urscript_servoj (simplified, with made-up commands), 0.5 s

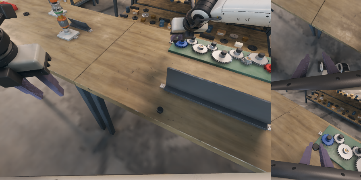R joints 99 30 -114 73 -109 46 55, 727 -210 930, 64 1 -77, 2 -100 0, 25. L joints 111 64 -97 132 94 -91 -102, 369 250 983, 18 3 -98, 17 -98 0, 48. Torso joints 342. Base. Camera 143 -1 1302, 59 -1 -81, -1 -100 0
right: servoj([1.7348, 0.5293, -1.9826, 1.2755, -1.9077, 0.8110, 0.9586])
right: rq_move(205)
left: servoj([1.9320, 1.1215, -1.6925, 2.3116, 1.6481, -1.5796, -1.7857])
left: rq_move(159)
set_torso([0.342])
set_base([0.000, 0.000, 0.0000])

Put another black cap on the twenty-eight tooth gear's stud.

right: servoj([1.7151, 0.6517, -2.0018, 1.1240, -1.8121, 0.7515, 0.7939])
right: rq_move(252)
left: servoj([1.9326, 1.1205, -1.6921, 2.3108, 1.6491, -1.5808, -1.7856])
